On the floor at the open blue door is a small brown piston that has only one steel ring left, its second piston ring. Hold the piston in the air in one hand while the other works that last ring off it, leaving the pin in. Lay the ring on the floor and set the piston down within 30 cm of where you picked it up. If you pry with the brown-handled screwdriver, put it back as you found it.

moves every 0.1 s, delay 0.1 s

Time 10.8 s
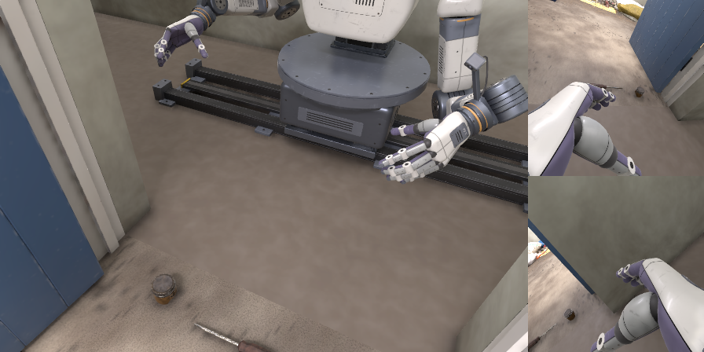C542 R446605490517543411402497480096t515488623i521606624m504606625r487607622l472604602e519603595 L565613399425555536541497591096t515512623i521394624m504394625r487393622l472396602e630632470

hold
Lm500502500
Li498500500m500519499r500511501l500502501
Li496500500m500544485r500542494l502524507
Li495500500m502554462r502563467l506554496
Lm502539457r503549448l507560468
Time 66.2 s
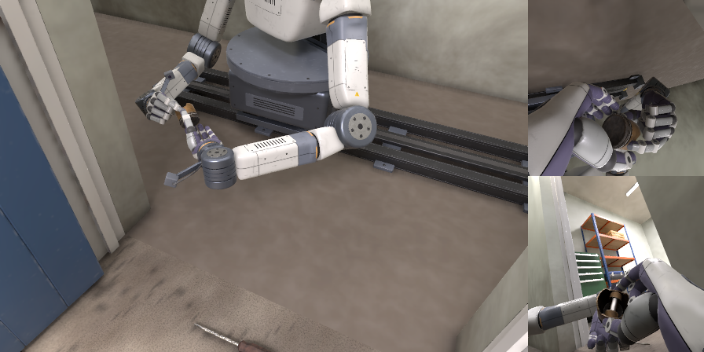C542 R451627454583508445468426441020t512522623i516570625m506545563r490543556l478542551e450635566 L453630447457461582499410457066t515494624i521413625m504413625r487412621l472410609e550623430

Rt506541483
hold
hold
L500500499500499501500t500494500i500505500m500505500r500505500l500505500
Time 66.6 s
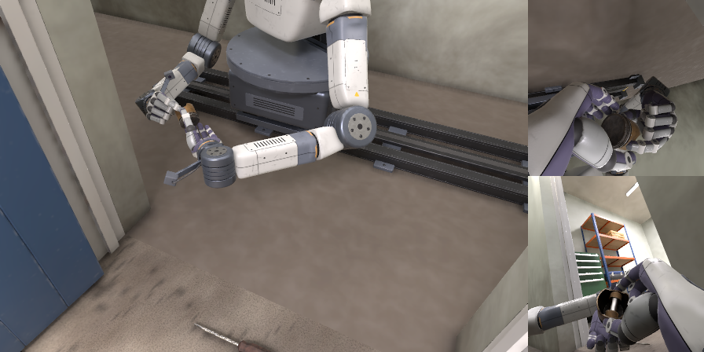C542 R451627454583508445468426441020t511522623i516570625m506545563r490543556l478542551e450635566 L452630448457461582499410457066t515494624i521413625m504413625r487412621l472410609e550623430

hold
Li500505500m500505500r500505500l500505500
L499499500t500496500i500505500m500505500r500505500l500505500
Lt500496500i500505500m500505500r500505500l500505500
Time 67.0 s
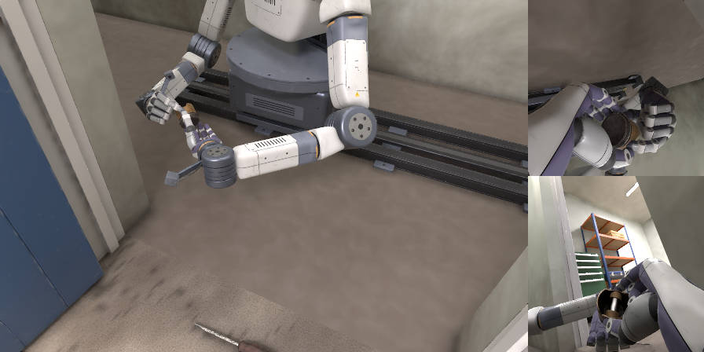C542 R451627454583508445468426441020t511522623i516570625m506545563r490543556l478542551e450635566 L452630448457461581501410457055t515488624i521418625m504418625r487417621l472416609e551623430

Lt500496500i500505500m500501500r500505500l500505500
Lt500496500i500505500r500505500l500505500
Lt500496500i500505500m500499500r500505500l500505500
Lt500496500i500499500r500505500l500505500
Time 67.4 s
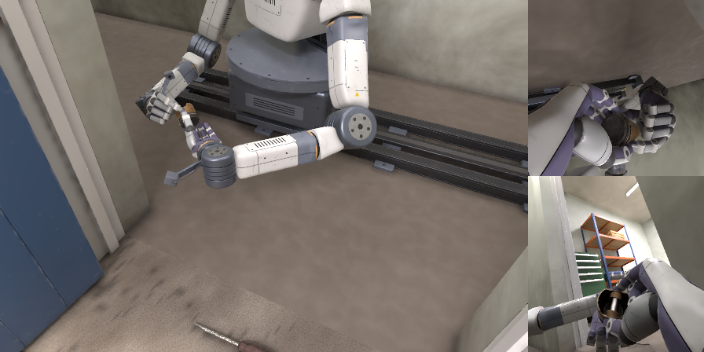C542 R451627454583508445468426441020t511522623i516570625m506545563r490543556l478542551e450635566 L452630448457461581501410457048t515484624i521423626m504419625r487424621l472423609e550623430

Lt500497500i500502500m500502500r500502500l500501500
Lt500490499i500507499m500504500
Lt501482497i500513498m500506499r500502500
Lt501480496i499513498m500506499r500503499
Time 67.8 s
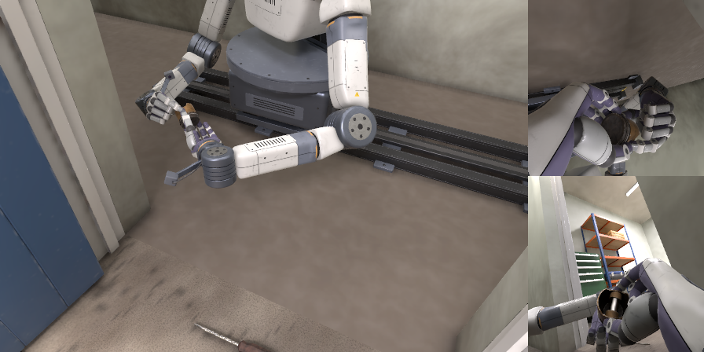C542 R451627454583508445468426441020t511522623i516570625m506545563r490543556l478542551e450635566 L452630448457461581501410457044t515481624i521424626m504420626r487426622l472426609e550623430

Lt501479495i499513497m500509498r501504499l500502500
Li499513497l500503500
hold
hold
L501501498
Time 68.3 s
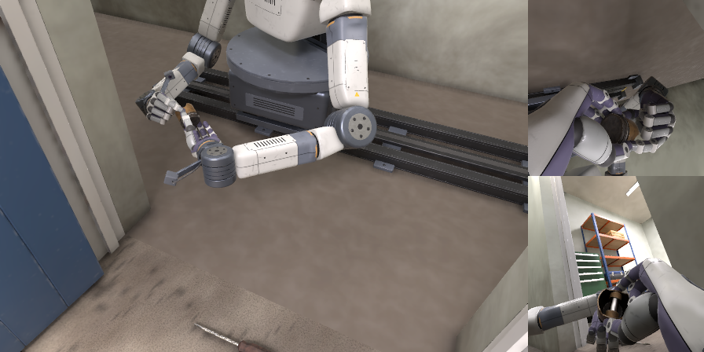C542 R451628454583508445468426441020t511522623i516570625m506545563r490543556l478542551e450635566 L452630448457461581501410457041t516480624i521426625m504421625r487427621l472428609e550623430

L502502496
L503502495
L503502495
L502502495
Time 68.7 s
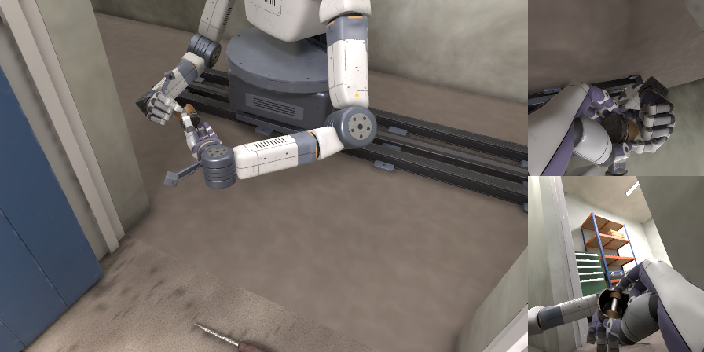C542 R451628453583508445468426441020t510523623i516570625m506545563r490543556l478542551e450635566 L453630447457461581501410457041t516480624i521426625m504421625r487427621l472428609e551623430

hold
Lt498480495i499510498
hold
hold
L502501497t498469490i500515497m501512497r500505499
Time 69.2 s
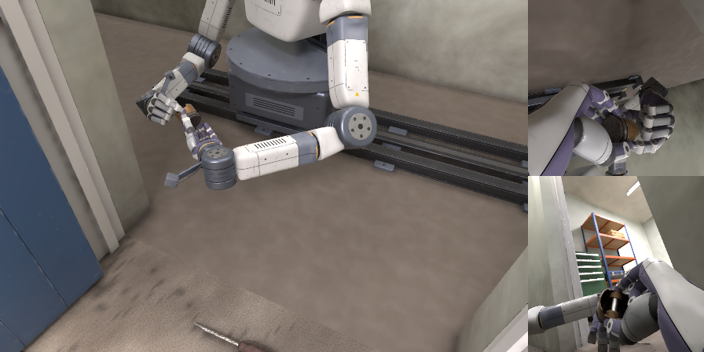C542 R451628453583508445468426441020t510523623i516570625m506545563r490543556l478542551e450635566 L453631447457461581500410457039t517479624i521428625m504421625r487427621l472428609e550623430

L502502496t500460484i499521495m501515496r501506499
L502502495t500459483i499521494r501507499
L503502495t498461483i499520494m500518495r502509498l500503500
L503501499t500479489i500512496m500513497r500505499l500507500
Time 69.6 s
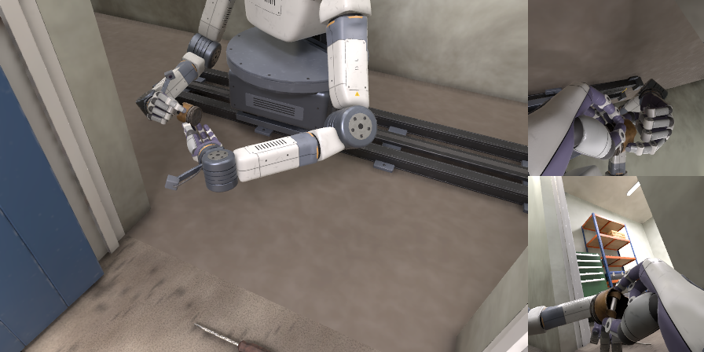C542 R451627454583507445468426441020t513522624i516570625m506545563r490543556l478542551e450635566 L453631445456461581500410457000t518451616i520443622m505431623r488430621l472428609e550623429

L501500499t502490496i500513496m500509499r500503500l500507500
Lt502494498i500512496l500506500
L500499499t501496500i499511497m500507499l501505500
Lt500500501i499509498m499506499l501504500
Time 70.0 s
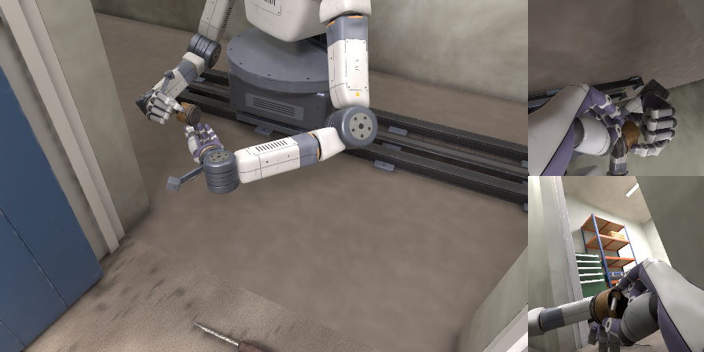C542 R451627454583507445468426441020t512522623i516570625m506545563r490543556l478542551e450635566 L453632445457461581501410457000t517448616i521442623m505435624r488435620l472437609e551623429

Lt500503503i499507499m499505499l500503500
R500500500500500500500 L500500500t500507503i500504499m500504499r499499501l500503500
Lt499511505i500502500m500503500r499498501
Lt499509504m500503500r500499501
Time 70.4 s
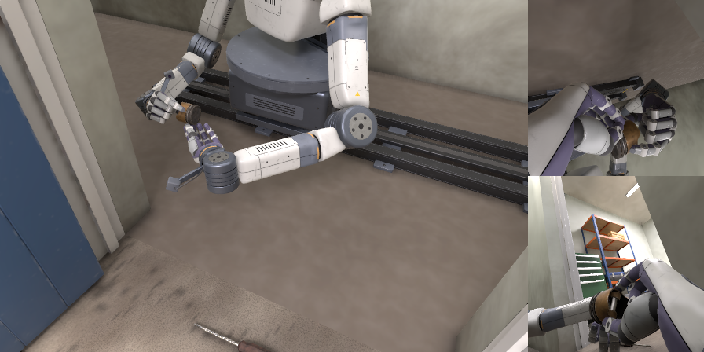C542 R451627454583507445468425442020t512522623i516570625m506545563r490543556l478542551e450635566 L453632445457461581501410457000t517452619i521443625m504436625r488434621l472441609e551623429

hold
Lt498503501m500503499l500501500
Lr500501500
L501500499
L502501496
L502501496r500501500
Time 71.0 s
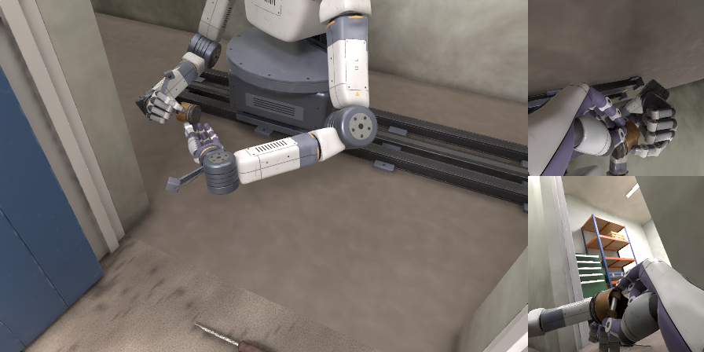C542 R451627454583507445468426442020t512522623i516570625m506545563r490543556l478542551e450635566 L454632445457461581501410457003t517458622i521444625m504436625r488434622l472443609e551623429

Li500501500
hold
Lr500501500
Lm500504499
L501501499
L502502497r500501500
L502502496t499500500l500501500
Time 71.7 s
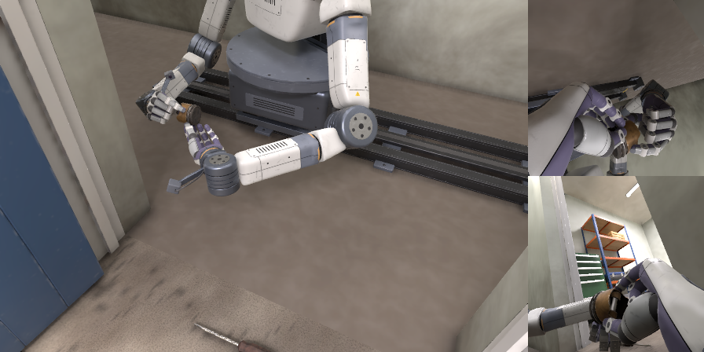C542 R451627454583507445468426442020t512522623i516570625m506545563r490543556l478542551e450635566 L454632444457461581501410457004t516459622i521445625m504436626r488436622l472443609e551622429

Lt500499500i500501499m500504498
Lt500498500r500501500
Lt500499500
hold
